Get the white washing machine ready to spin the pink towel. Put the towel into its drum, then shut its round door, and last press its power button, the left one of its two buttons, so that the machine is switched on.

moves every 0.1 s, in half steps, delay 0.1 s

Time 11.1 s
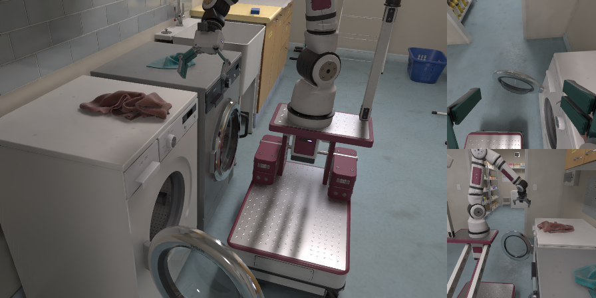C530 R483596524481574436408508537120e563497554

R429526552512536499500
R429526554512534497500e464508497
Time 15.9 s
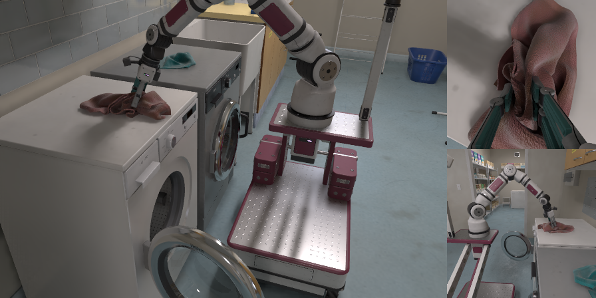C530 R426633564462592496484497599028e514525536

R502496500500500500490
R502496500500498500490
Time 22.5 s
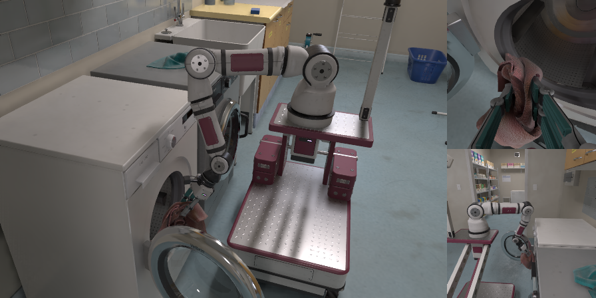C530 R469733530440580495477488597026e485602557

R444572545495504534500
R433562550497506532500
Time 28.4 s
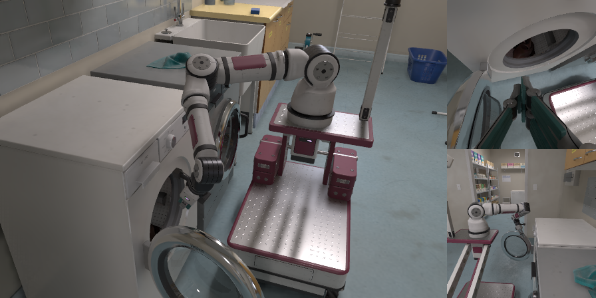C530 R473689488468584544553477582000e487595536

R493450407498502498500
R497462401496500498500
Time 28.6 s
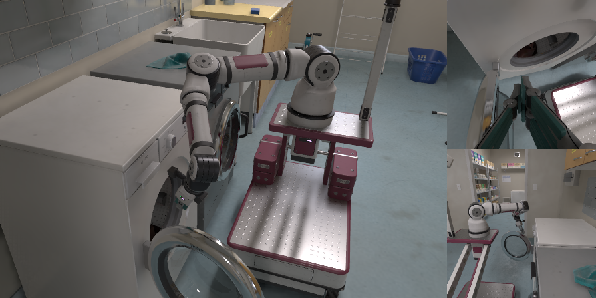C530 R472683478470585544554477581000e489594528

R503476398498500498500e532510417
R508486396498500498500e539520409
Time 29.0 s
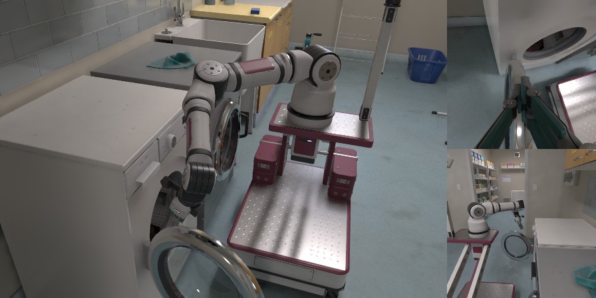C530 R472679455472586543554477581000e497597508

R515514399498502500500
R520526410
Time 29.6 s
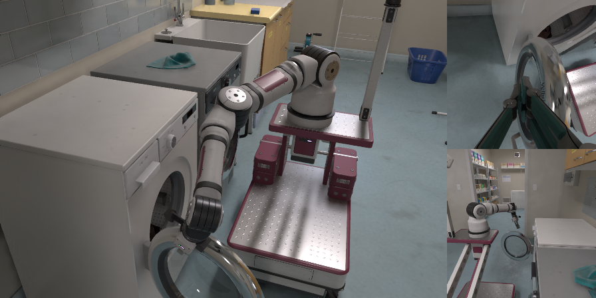C530 R480690439474586543554476581000e507605495

R539502536498498498500
R543504534498498496500
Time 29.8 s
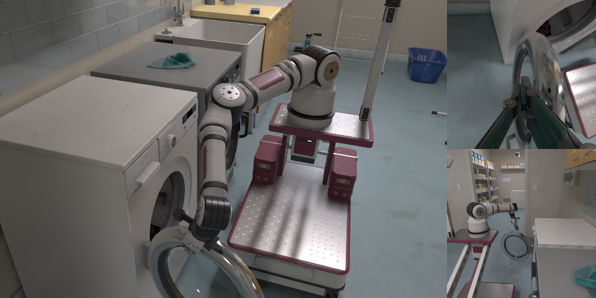C530 R485690443473587542553477581000e504604499

R553506537498496496500e476504538
R564508546498496496500
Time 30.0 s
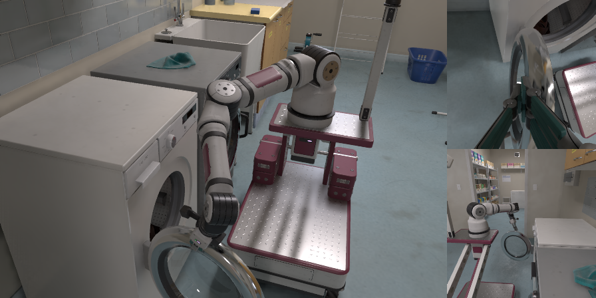C530 R489691446474588541552477582000e501604503

R569508559498496496500
R570506571500496496500
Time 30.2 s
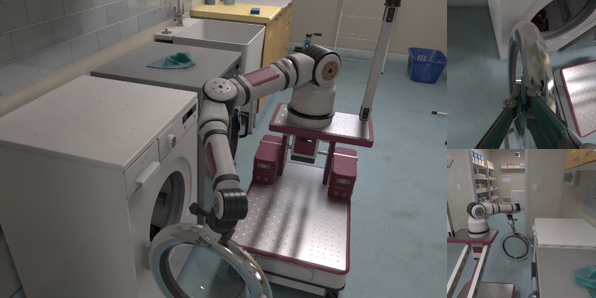C530 R497692451474588539550478583000e498604508

R566504585502494496500e473502552
R556502592502494498500e473502556
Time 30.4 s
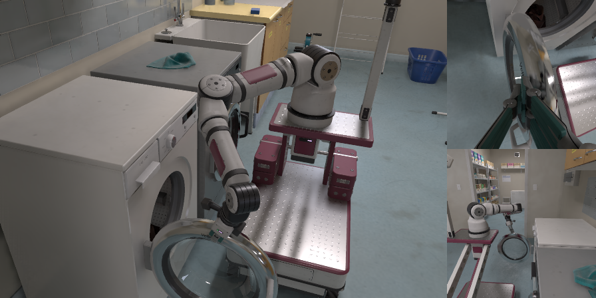C530 R505694460475589539548477585000e495604514

R545502599504496498500e475500556
R537502602504496500500e479500554
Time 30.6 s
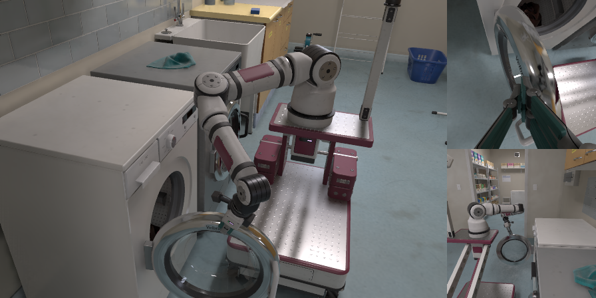C530 R510694470474589538546476586000e492604520

R531502601506496503500e481500554
R525504603506496503500e483500553
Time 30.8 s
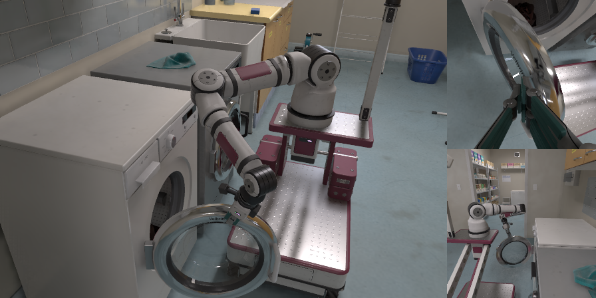C530 R514695481473588539544476586000e490603526

R516506604508496503500e485500551
R510508607508496505500e487498551
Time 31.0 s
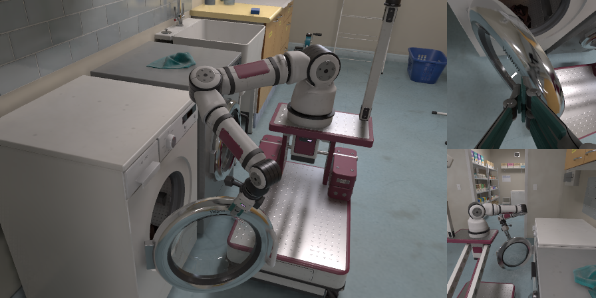C530 R517695492471587540543474587000e488603532

R504510607508494505500e487498557
R498512606508494505500e489498557
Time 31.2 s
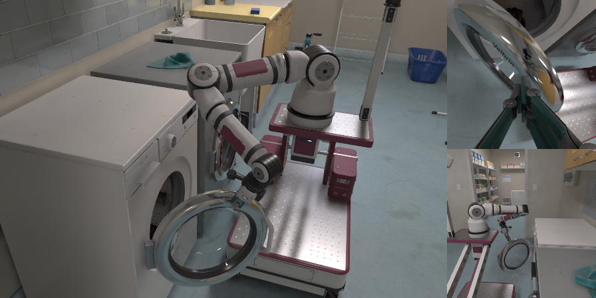C530 R518697504468585542542473587000e487603538

R492514606507496507500e493502556
R486514603507496507500e495500556
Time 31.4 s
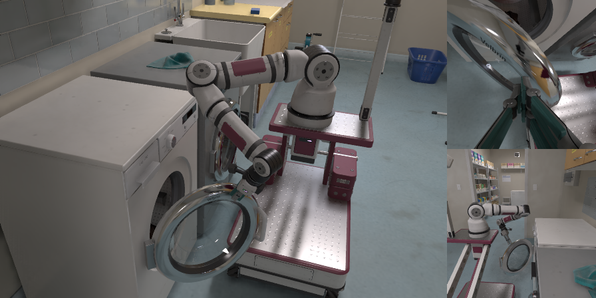C530 R517698516466584543540472587000e486603545

R478516604509496509500e495498556
R473518600509496509500e497496552
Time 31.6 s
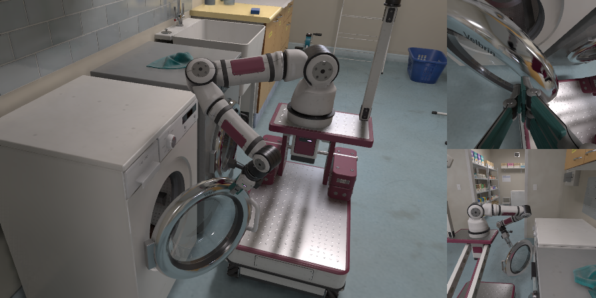C530 R516701527463581545540470587000e485603551

R465520597507496509500e499492552
R459522595507496511500e501496550
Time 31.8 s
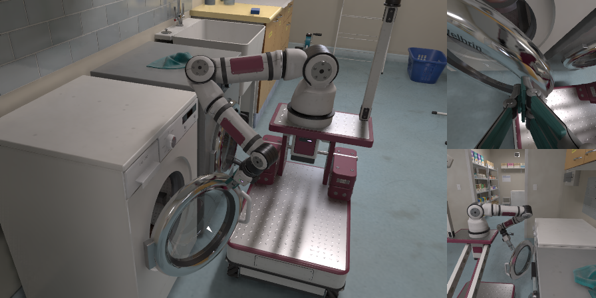C530 R512703538459579547539469587000e485602557

R455526592509496511500e502500548
R452526586507496511500e504500545
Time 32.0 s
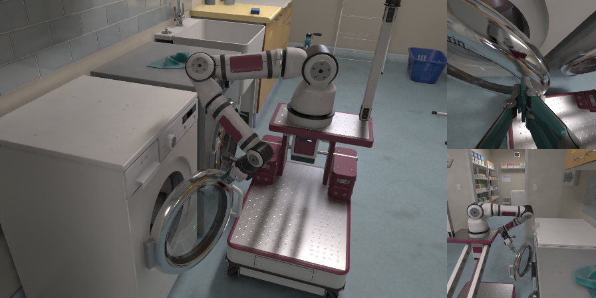C530 R508706549455575548539468586000e485602563

R451524576507496511500e502500538
R454520564505496509500
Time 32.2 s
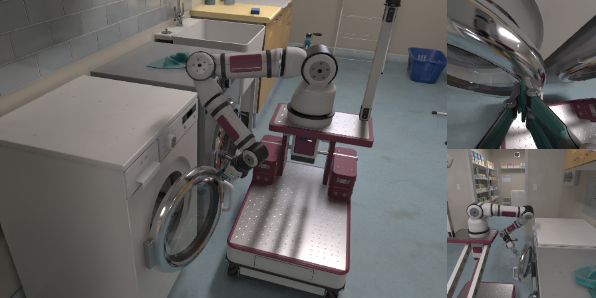C530 R502709558452572549539467586000e485602567

R458514546503498506500
R461504534
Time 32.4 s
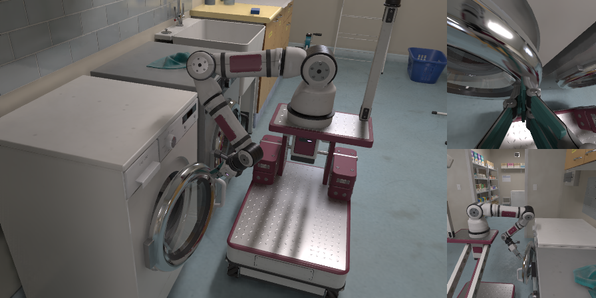C530 R497712564449570550539467586000e486601570

R470500519
R474496516
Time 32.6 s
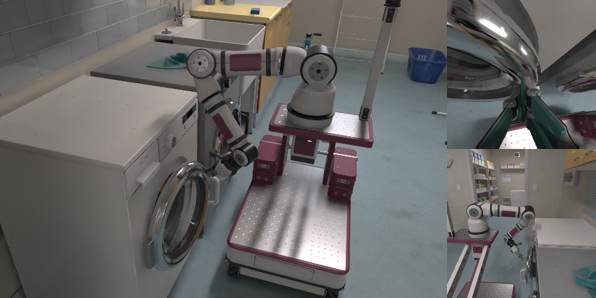C530 R493712567448569551539466586000e486599572

R477496512
R479496510
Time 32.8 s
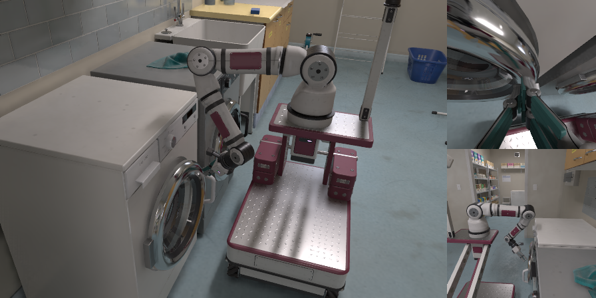C530 R490712569448569551539466586000e486597573

R479496510
R477496512
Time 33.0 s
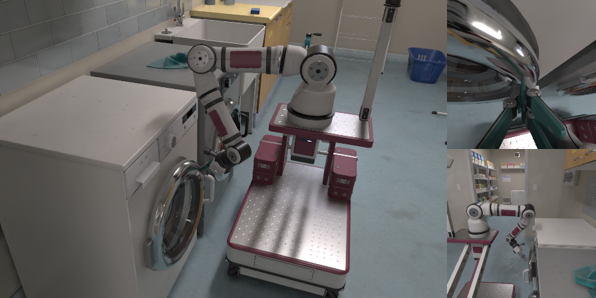C530 R488713570449569550539466586000e486596574

R475496512
R467496513
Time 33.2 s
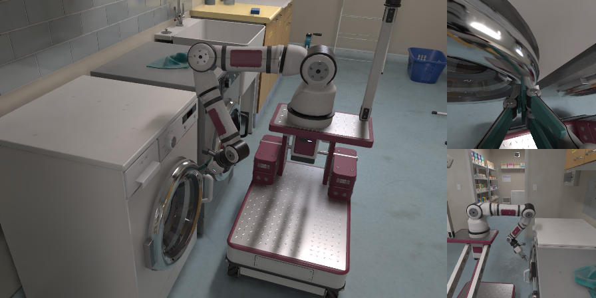C530 R487712570449570550539466586000e486595574

R460496514
R456496516
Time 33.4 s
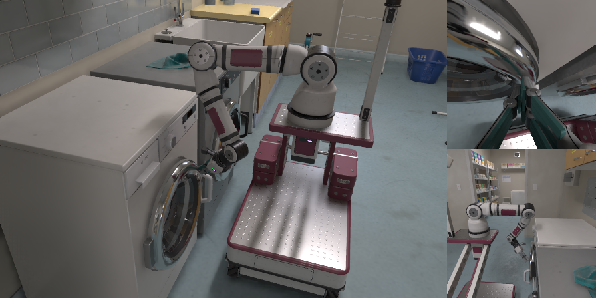C530 R487712570450571550539466586000e486594574

R456496516501498506500
hold
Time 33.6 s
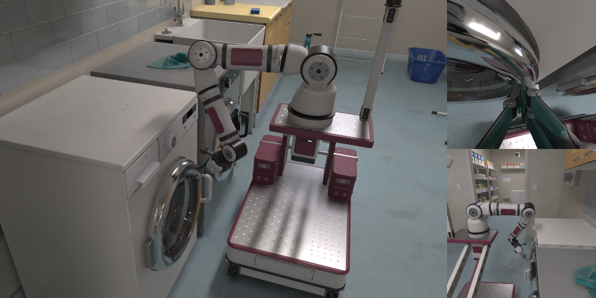C530 R486712571451571550539466586000e486594575

hold
hold
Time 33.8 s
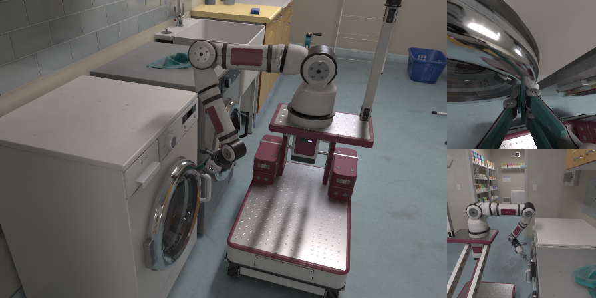C530 R485712571450571550539466586000e486594575

R463496513
R460496514
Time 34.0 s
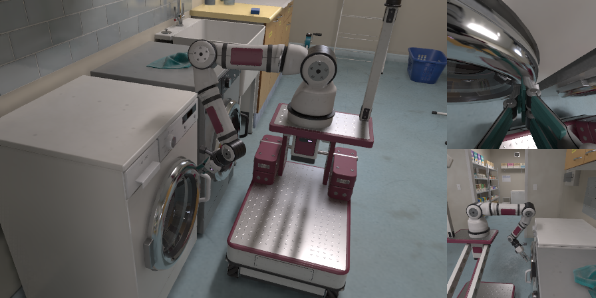C530 R485712571450571550539466586000e486593575

R459496514
R459496514
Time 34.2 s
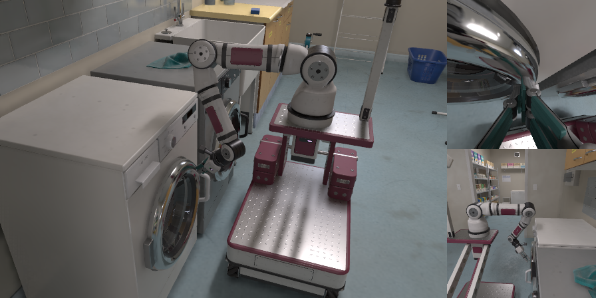C530 R484712571450571550539466586000e486593575

hold
hold
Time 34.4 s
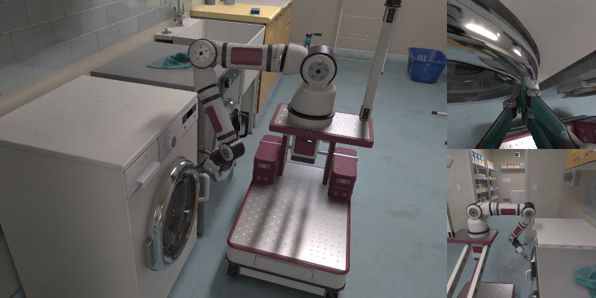C530 R484712571451571550539466586000e486593575

R481488506
R502476502503498508500
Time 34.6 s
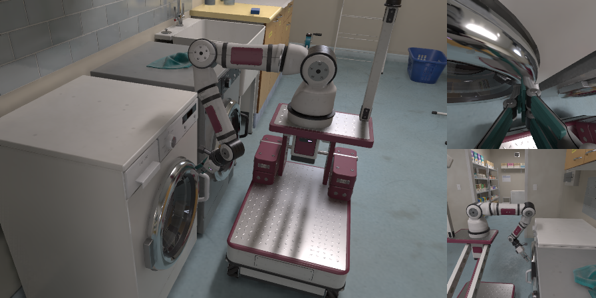C530 R484712571450571550539466586000e486593575

R520448502505498511500
R534426501505498509500e500466498
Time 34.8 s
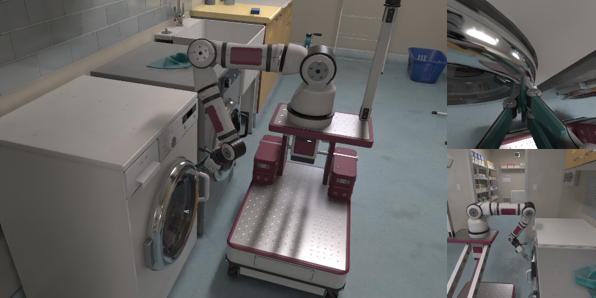C530 R485707572447568551540466585000e486591574

R524412504507498509500
R503404510507498513500
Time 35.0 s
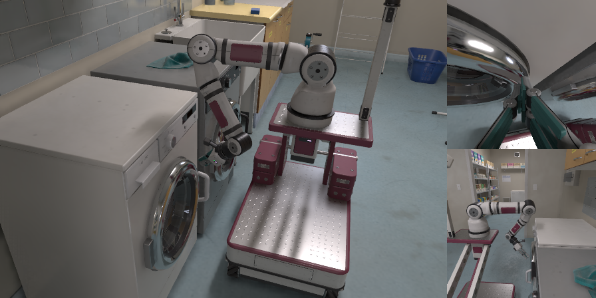C530 R488698572445565552540465585000e486585574

R487404509507498515500
R477404510509500515500
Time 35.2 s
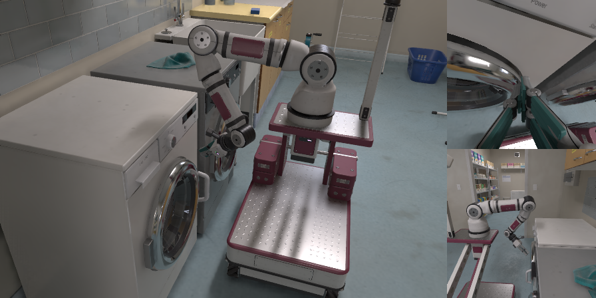C530 R487687573441561553541466585000e487577574

R471408505509500515500e514430495
R470416501509500513500e516436496
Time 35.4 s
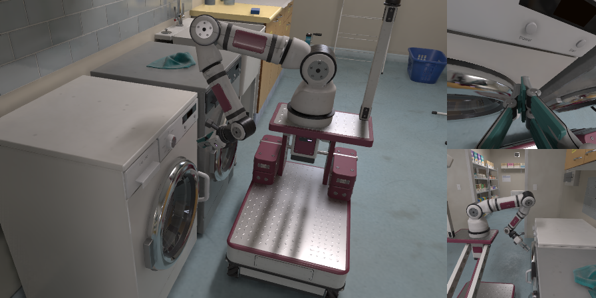C530 R483677574438556555543465584000e489569574

R476438502507500511500
R480456500505498509500
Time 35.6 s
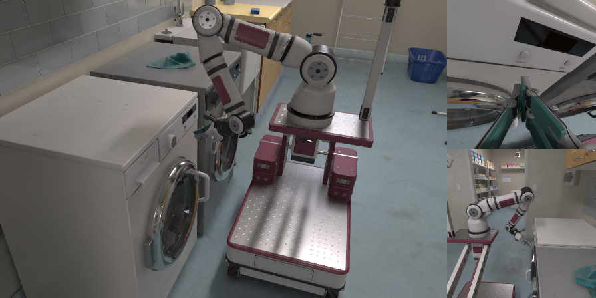C530 R480670574436552556544465583000e491563573

R492478499
R498490500
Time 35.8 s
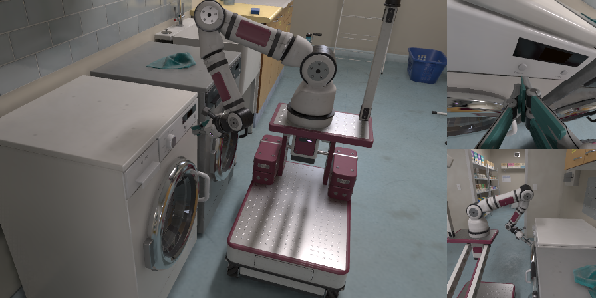C530 R479668574434550556544465583000e491561572

hold
hold
hold
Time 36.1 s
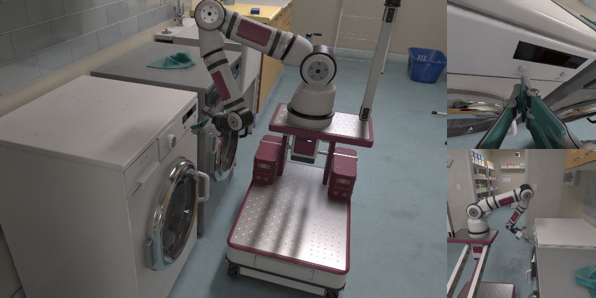C530 R479668574434550556544465583000e491561572

R498498504
R493500505
R491500507
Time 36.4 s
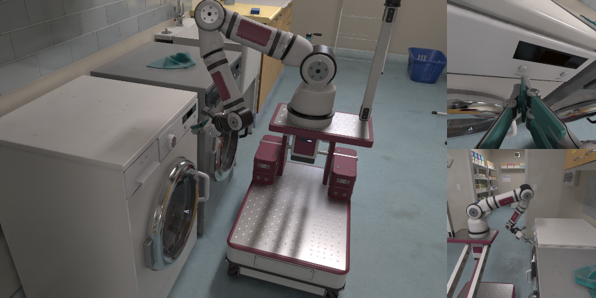C530 R479668574434550556544465583000e491561573

R491500507
R491498507
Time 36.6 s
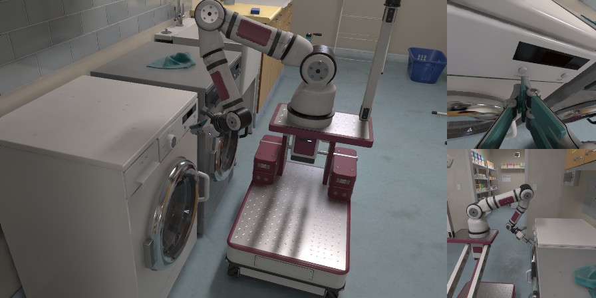C530 R477669575435550557544465582000e491561573

R493498505
R493498505
